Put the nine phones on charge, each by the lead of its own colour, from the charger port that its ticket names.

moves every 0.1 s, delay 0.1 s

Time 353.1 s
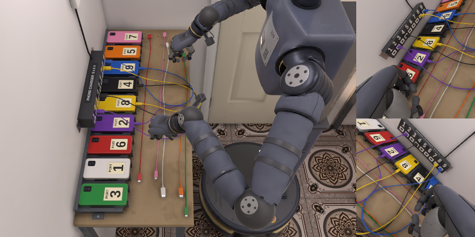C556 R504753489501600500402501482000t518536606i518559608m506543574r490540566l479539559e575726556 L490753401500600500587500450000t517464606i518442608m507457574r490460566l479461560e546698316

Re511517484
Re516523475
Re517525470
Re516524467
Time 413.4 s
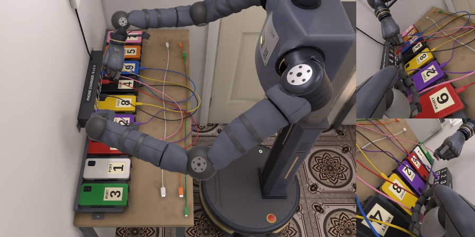C556 R438761475472596500500500400000t518541607i520553608m507545563r490543555l478542550e523721522 L443757407492600504507505400000t518459607i519447608m507454563r489457555l478458551e517709352

R494500500
R494500500
R495499500
R496499500
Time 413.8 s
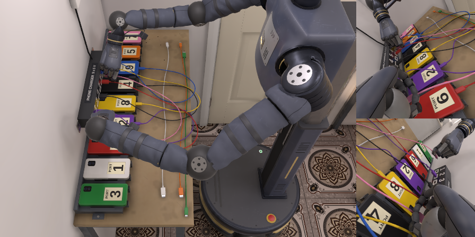C556 R436761475473596500500500400000t518541607i520553608m507545563r490543555l478542550e521720521 L442757407492600504507505400000t518459607i519447608m507454563r489457555l478458551e517709352

R496499500t502513491i502488492 L500500500500500499500
Rt502515490i502486491
Rt502517488i503485489
Rt503519487i504483488
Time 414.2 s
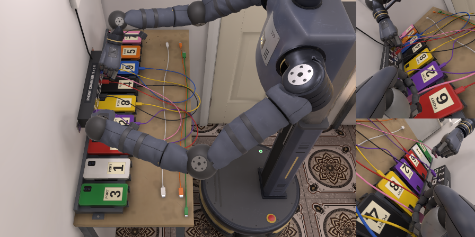C556 R436761475472596500500500400000t518541607i519553608m507545563r490543555l478542550e520719520 L443757407493600504507505400000t518459607i519447608m507454563r489457555l478458551e517709352

R497500500t503521485i504482486
Rt504522484i505481485
R496500500500500503500
R495499500500500505500
R494498500500500505500
